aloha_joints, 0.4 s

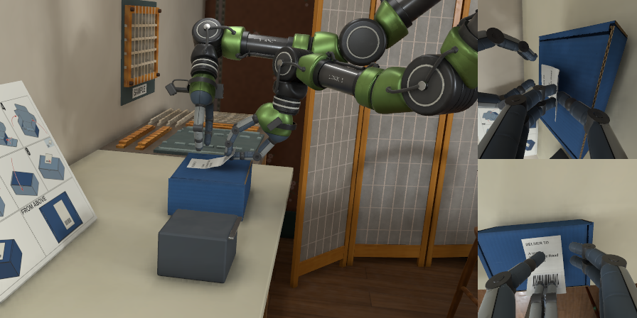R joints 1 40 53 -141 96 -91, 695 -167 926, 0 -2 -100, 6 -100 2, 37, tips 0 -27 145, 12 26 147, -12 27 147. L joints -42 28 68 -6 -90 44, 615 -144 913, 75 3 -66, -66 -2 -75, 0, tips 0 6 146, 12 -8 146, -12 -7 147. Torso joints 688. Base. Camera 446 1099 1209, 12 -96 -24, -99 -14 6
[-0.732, 0.483, 1.194, -0.108, -1.564, 0.759, 0.00, 0.000, 0.006, 0.146, 0.012, -0.008, 0.146, -0.012, -0.007, 0.147, 0.019, 0.705, 0.928, -2.463, 1.669, -1.594, 0.29, 0.000, -0.027, 0.145, 0.012, 0.026, 0.147, -0.012, 0.027, 0.147, 0.688, 0.000, 0.000, 0.000]

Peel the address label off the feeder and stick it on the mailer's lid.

[-0.723, 0.498, 1.173, -0.082, -1.584, 0.752, 0.00, 0.000, 0.001, 0.144, 0.012, -0.005, 0.145, -0.012, -0.002, 0.145, 0.014, 0.701, 0.931, -2.459, 1.662, -1.592, 0.29, 0.000, -0.027, 0.145, 0.012, 0.026, 0.147, -0.012, 0.027, 0.147, 0.688, 0.000, 0.000, 0.000]
